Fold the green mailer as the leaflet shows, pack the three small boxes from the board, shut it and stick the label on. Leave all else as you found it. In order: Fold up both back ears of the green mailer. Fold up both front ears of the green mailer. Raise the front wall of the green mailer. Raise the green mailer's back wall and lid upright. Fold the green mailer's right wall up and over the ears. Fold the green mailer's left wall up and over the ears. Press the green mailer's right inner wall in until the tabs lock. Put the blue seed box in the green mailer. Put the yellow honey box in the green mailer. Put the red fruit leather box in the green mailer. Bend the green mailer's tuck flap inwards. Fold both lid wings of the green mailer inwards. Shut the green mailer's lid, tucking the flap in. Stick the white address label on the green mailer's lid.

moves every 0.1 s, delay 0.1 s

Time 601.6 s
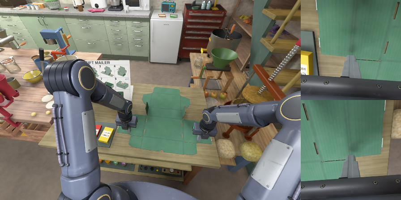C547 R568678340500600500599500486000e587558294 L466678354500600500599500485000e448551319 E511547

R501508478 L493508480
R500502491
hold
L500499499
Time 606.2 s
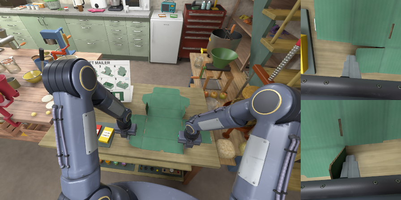C547 R549684334500600500599500485000e574558302 L467679346500600500599500486000e451549317 E511547

L515476497
L525478496
L534484494
L542493493
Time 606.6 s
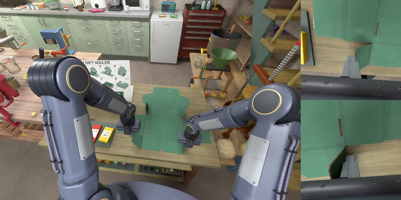C546 R549684334501600500599499485000e574558302 L473669345499600500599501486000e450545311 E511547

L546504493
L543514494
L539519494
L529526494
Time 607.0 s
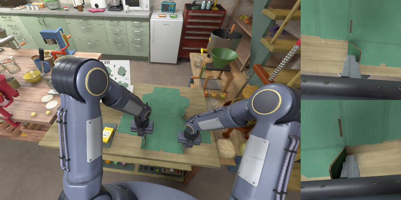C547 R548684334500600500599500485000e573558302 L490671342500600500599500486000e461545311 E511547

L521530495
L511520497
hold
hold
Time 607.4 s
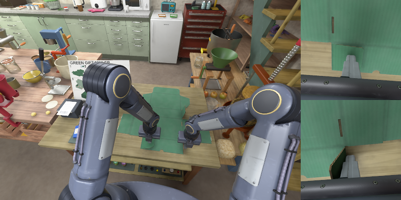C547 R548684334500600500599500485000e573558302 L498681341500600500599500486000e472552317 E511547

hold
hold
R503481500501495503500 L490484501
R505464501501489506500 L482468502500502500500
